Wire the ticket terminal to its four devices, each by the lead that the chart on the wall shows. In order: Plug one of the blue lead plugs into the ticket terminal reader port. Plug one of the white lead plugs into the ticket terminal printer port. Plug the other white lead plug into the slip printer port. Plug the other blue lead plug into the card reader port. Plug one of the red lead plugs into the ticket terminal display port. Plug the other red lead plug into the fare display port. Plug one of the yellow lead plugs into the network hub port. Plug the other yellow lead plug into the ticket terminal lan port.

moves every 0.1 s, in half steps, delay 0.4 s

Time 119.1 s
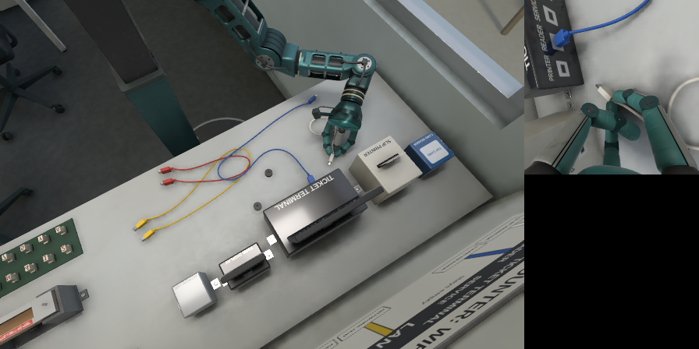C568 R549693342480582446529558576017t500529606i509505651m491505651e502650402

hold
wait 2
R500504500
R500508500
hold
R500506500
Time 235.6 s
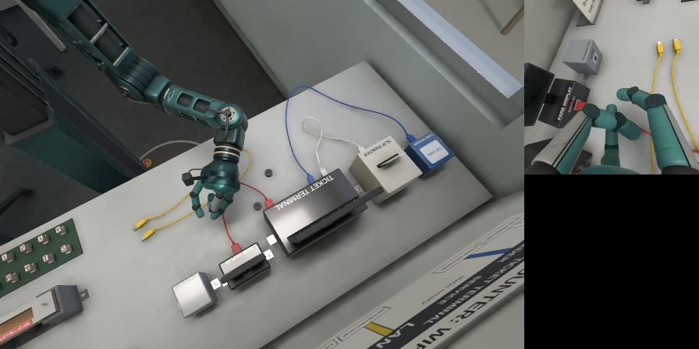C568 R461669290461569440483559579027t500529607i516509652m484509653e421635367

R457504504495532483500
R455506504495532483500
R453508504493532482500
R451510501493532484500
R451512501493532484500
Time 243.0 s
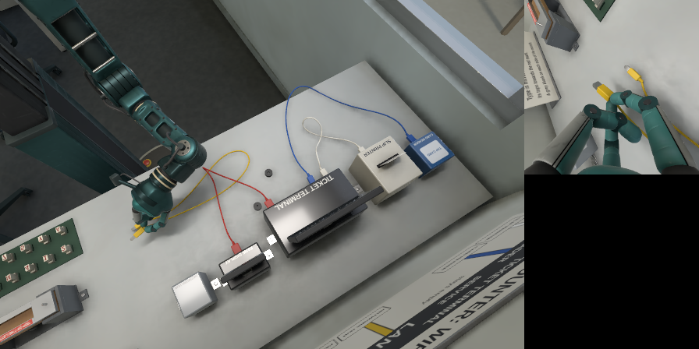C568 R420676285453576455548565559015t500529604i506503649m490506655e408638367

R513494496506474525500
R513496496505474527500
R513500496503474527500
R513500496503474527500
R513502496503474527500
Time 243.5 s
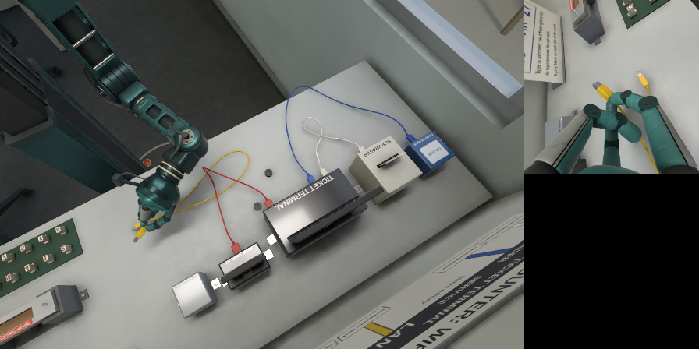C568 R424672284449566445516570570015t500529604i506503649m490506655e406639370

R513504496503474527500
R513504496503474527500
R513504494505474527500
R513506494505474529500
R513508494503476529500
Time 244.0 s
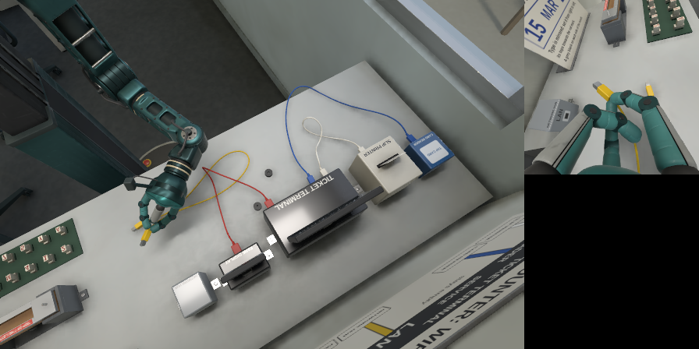C568 R427671283447555435480566572015t500529604i506503649m490506655e403640373

R513510494503476527500
R514512492503476527500
R514512490503476529500
R516514489503474529500
R519518487503476527500
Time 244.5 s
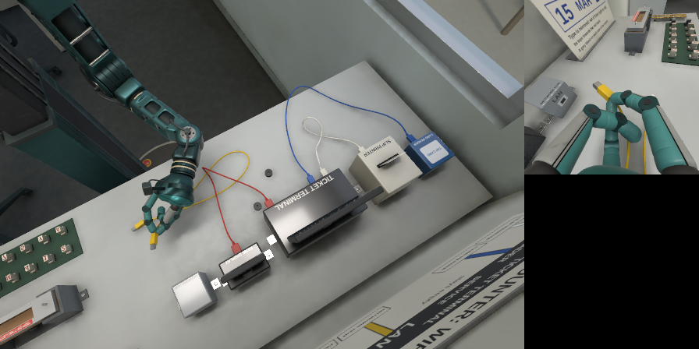C568 R431672281450543425447554566015t500529604i506503649m490506655e400640375

R519522485502478525500
R520526481502480521500
R522530478501484516500
R520526477501492508500
R514522480
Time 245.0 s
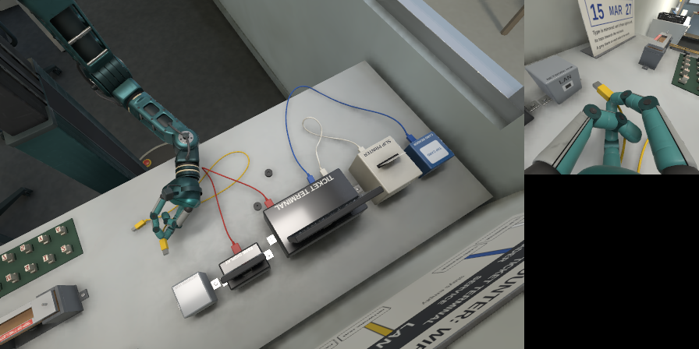C568 R436676278458533416422534553015t500529604i506503649m490506655e400640375

R508514487
R503508494
hold
hold
hold
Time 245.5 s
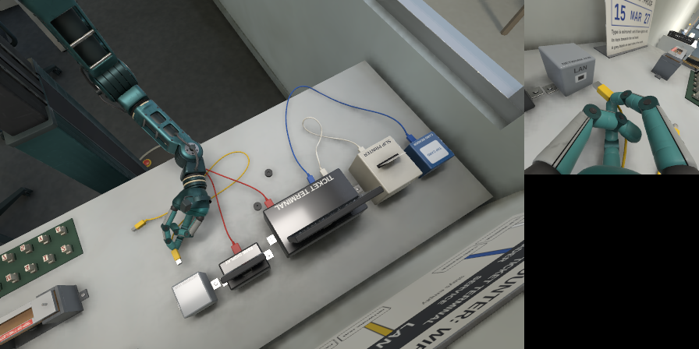C568 R441683272462530412415526546015t500529604i506503649m490506655e405639370

hold
R508506489502500502500
R516510478501500504500
R517508475501502504500
R514504478
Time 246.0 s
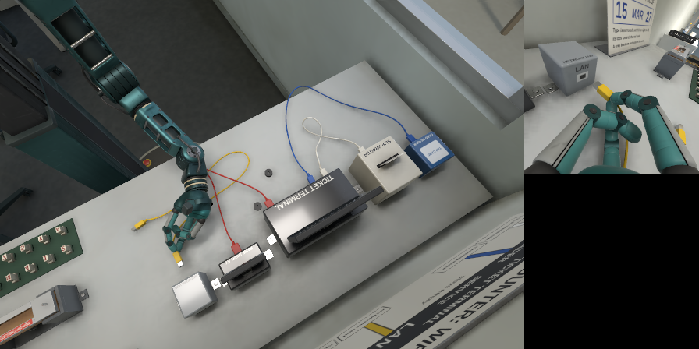C568 R441684272462530412415526546015t500529604i506503649m490506655e405639370

R509502483502500500500
R506502489
R503500492
R503500496
hold
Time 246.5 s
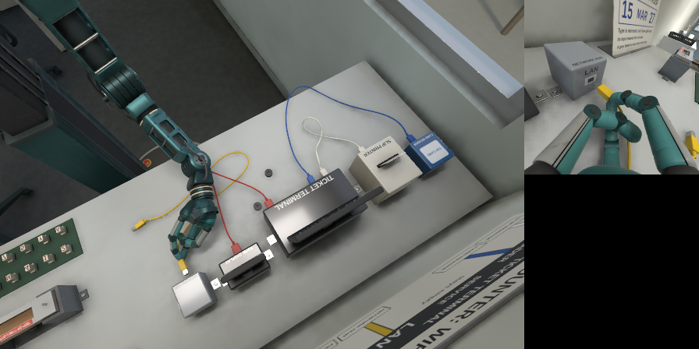C568 R445686266461530413415523547015t500529604i506503649m490506655e412637363

hold
hold
R500500498
R503500496
R503500494500502500500
R503500494
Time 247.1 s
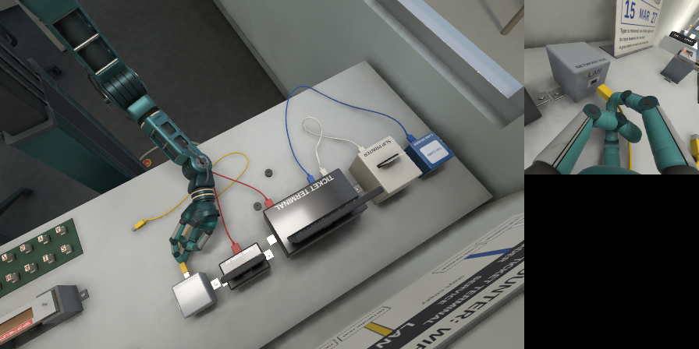C568 R445686265461530413414523546015t500529604i506503649m490506655e413637362

R505500495
R503498494
hold
R503500496
R503500496
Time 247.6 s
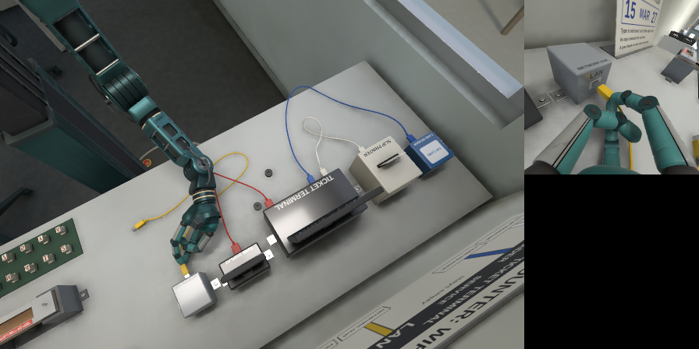C568 R446686264460530413415523547015t500529604i506504649m490506655e414636361

hold
hold
hold
hold
R503500494
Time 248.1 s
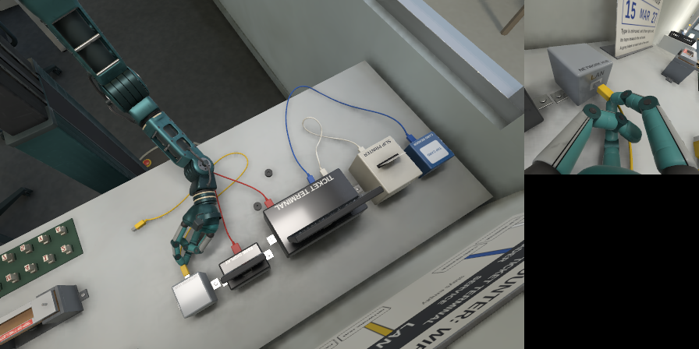C568 R446686263460530413415523547015t500529604i506504649m490506655e415636360

R506500491
R508498489
R508498489
R508498489
R508498487
R511498486
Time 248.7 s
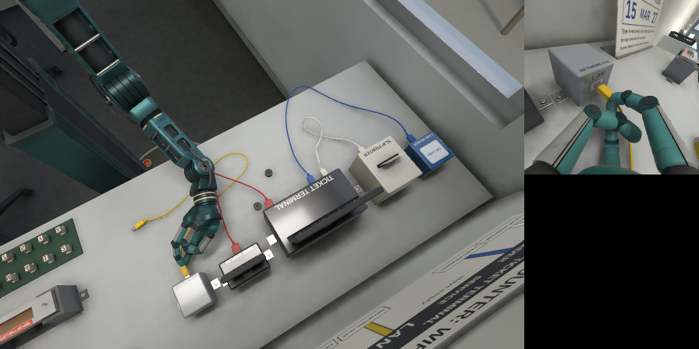C568 R447686263460530414415523547015t500529604i506504649m490506655e416635359

R511498484t500500502
hold
Rt500500502
hold
Rt500500498
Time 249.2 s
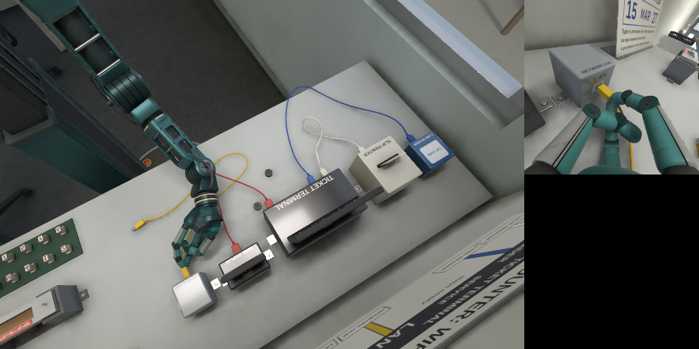C568 R447686262460530414415523548015t500529604i507504649m490506655e417634357

hold
R505498495
R503498496
R500498500
R498500502
hold
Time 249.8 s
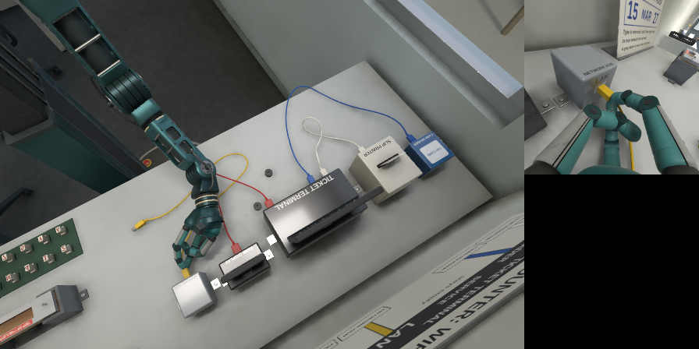C568 R447686261460530414415523548015t500529604i507504649m490506655e417634357

hold
hold
Rt500500502i504503500m496503500
Rt500499500i508505500m493504501
Rt500499499i508505499m492505500
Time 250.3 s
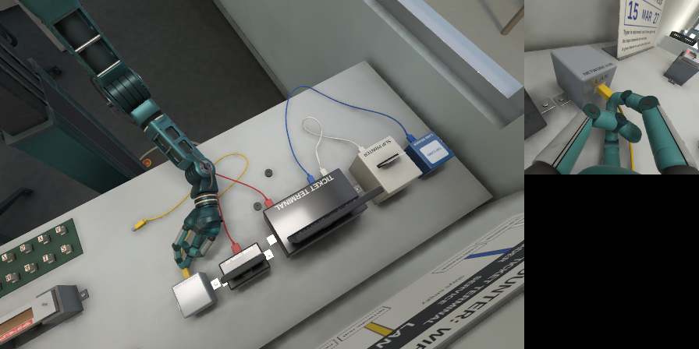C568 R447686261460530413415523547015t500529604i506504649m490505655e416635358

Ri509505500m493504500
Ri505503503m498501499
Rt500500501i502501504m501499499
Rt500501501m502499498
Rt500501501
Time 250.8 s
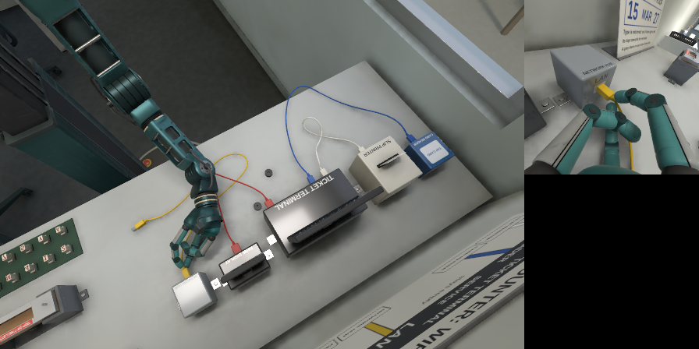C568 R447686261460530413415523547026t500528604i514508648m483510655e416635358

Rt500501502
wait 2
R506488511
R510478524
R504470533500502498500
R492464533499508494500
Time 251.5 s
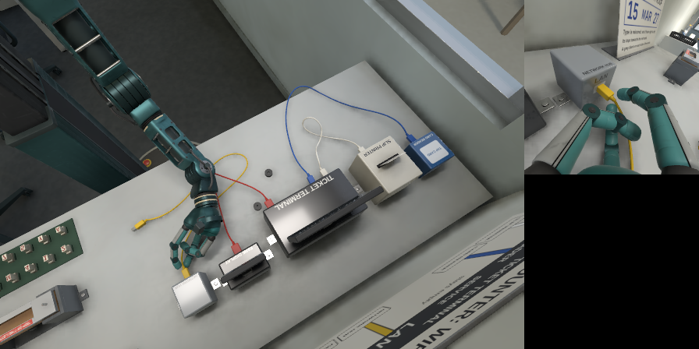C568 R447686261460530413415523547027t500530606i516509652m485509652e416635358

R477464526500514488500
R463470516501520482500
R454478510500526480500
R450484507498528477500
R449484503498530475500
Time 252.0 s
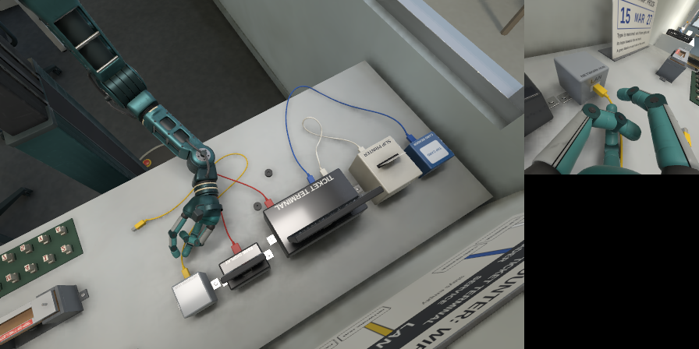C568 R446678269457533416419527552027t500530606i516509652m485509652e410638366

R447486501498530475500
R445488500498528475500
R445492500498528475500
R443492498496528475500
R444492496496528475500
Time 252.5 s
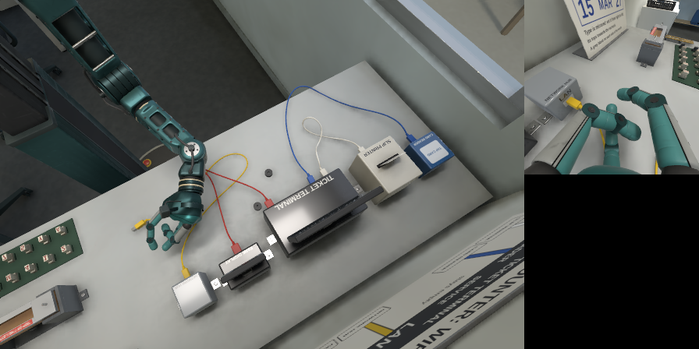C568 R432673271446543428442543569027t500530606i516509652m485509652e407639368

R444494496496528475500
R444496496496528477500
R442496496494528477500
R440496495494528475500
R440498495494528475500
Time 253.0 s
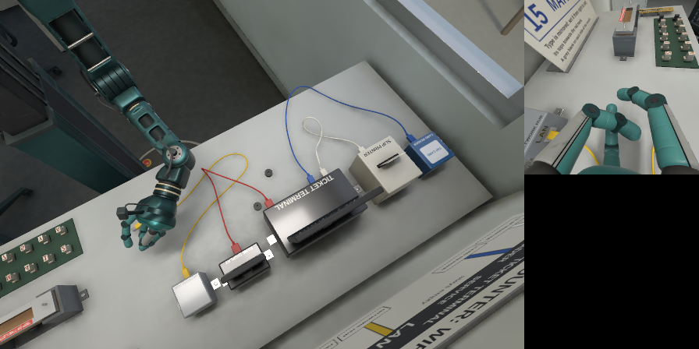C568 R417672271441556442474555579027t500530606i516509652m485509652e404639368

R438498495492528474500
R436498495492528476500
R436500495492526476500
R436500493490526476500
R432500494490526476500
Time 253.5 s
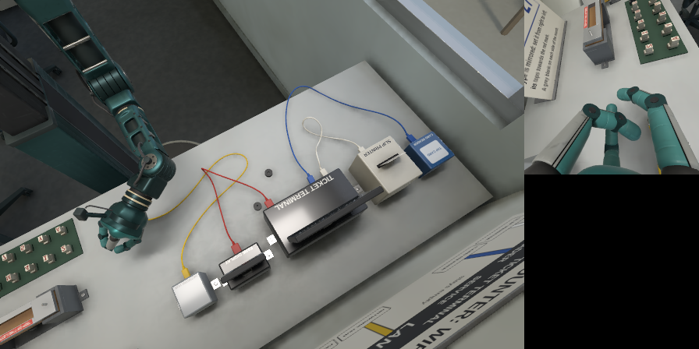C568 R400671270442567454509562578027t500530606i516509652m485509652e402639367

R430502494490526476500
R428504493490526476500
R428504491490524478500
R428506491489522480500
R436510493493516484500
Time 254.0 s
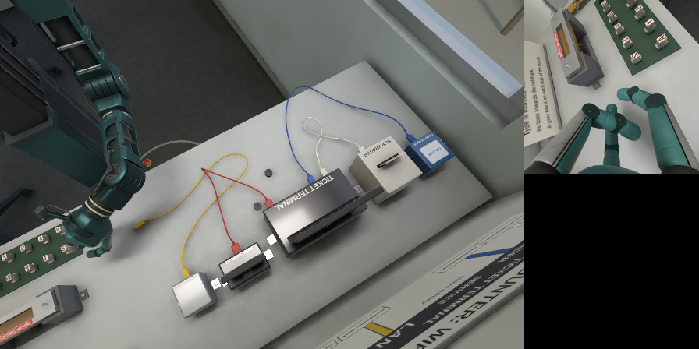C568 R382672268449577461542562567027t500530606i516509652m485509652e399639365

R446514492495510491500
R468510496
hold
hold
hold
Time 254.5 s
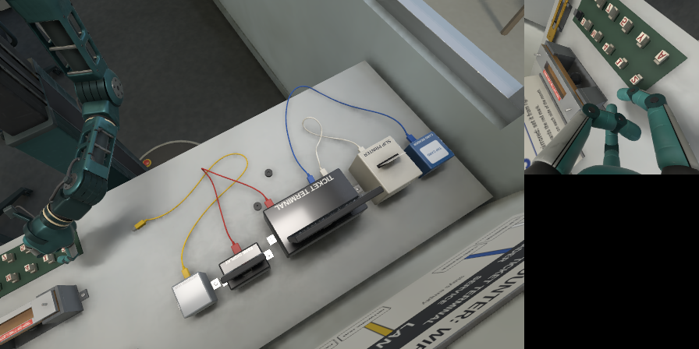C568 R365675266456582463562557553027t500530606i516509652m485509652e396639362

hold
B507500500
B518500500
B532500500
B543500500
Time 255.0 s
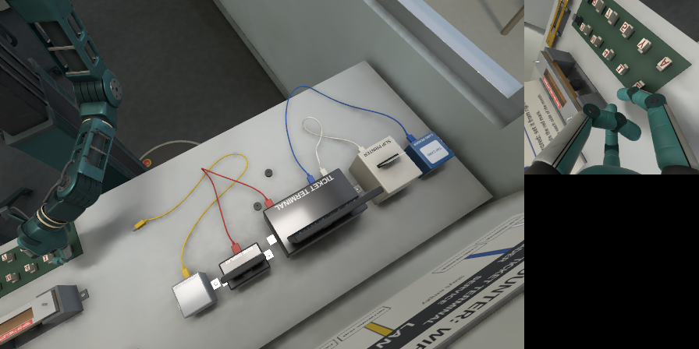C568 R363675266455582463562558553027t500530606i516509652m485509652e396639362

B553500500
B559500500
B562500500
B562500500
B561500500
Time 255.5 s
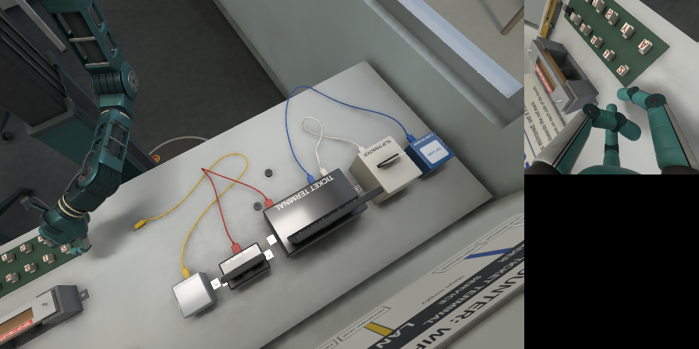C568 R379675275455582464563558553027t500530606i516509652m485509652e412639371

B556500500
B548500500
B537500500
R494502497500500498500 B525500500
B513500500
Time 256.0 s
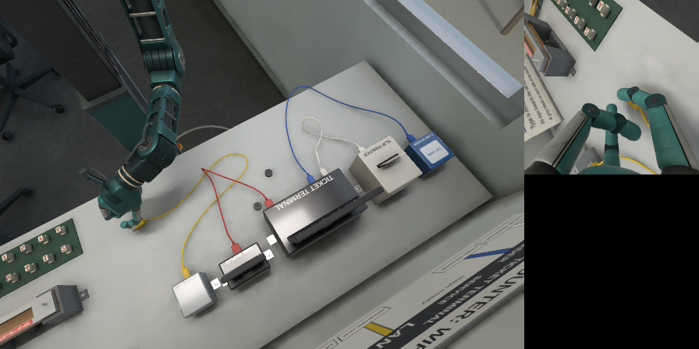C568 R408675291455582463562558553027t500530606i516509652m485509652e441639388

hold
hold
hold
hold
hold
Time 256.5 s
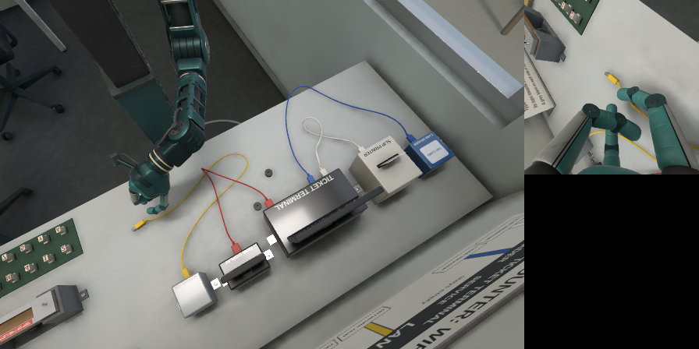C568 R418675297456582463563558553027t500530606i516509652m485509652e451639394

hold
hold
hold
hold
hold
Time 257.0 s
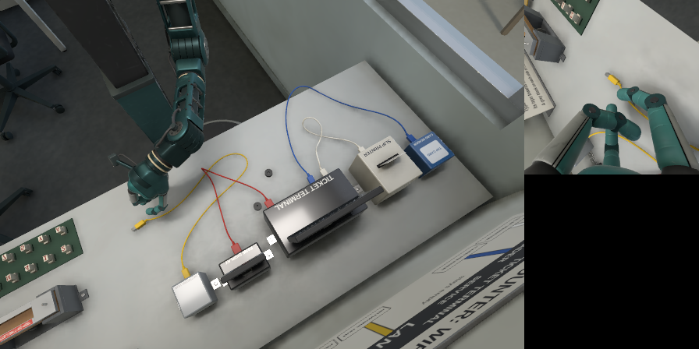C568 R418675297456582463563558553027t500530606i516509652m485509652e451639393

hold
hold
hold
R494518497
R489536492
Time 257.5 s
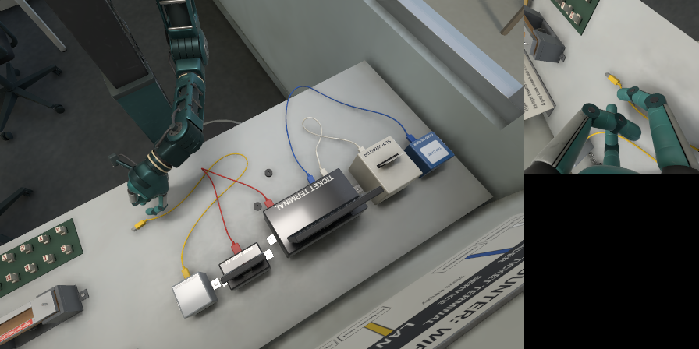C568 R418675297456582463563557553027t500530606i516509652m485509652e451639393

R482548487
R480552484
R480546486
R484536489
R490526490
